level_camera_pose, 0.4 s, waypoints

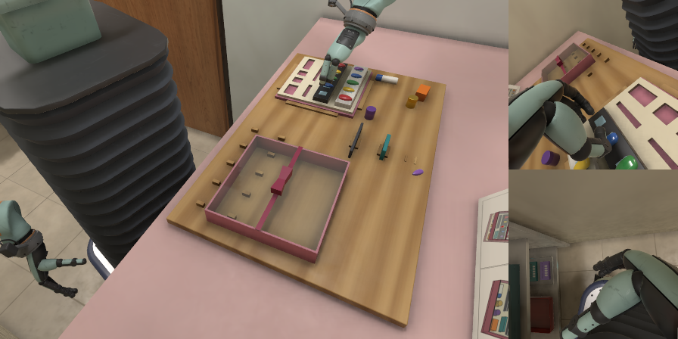R -427 704 312, 88 47 -3, -44 80 -41, 81, tips 13 -10 103, 18 89 104, 3 90 105. L 148 394 619, -18 98 7, 47 2 88, 11, tips 14 -22 92, 14 -56 91, 5 -36 62. Base. Camera 1255, -2 74 67, 100 2 0
R393676328588547497456580459081t500500500i500500500m500500500 L537598405482598507547502588011t500500500i500500500m500500500 B500500500

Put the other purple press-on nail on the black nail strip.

R393676328588547498457580459081 L537598405483598508547501588011t500499499m500499499
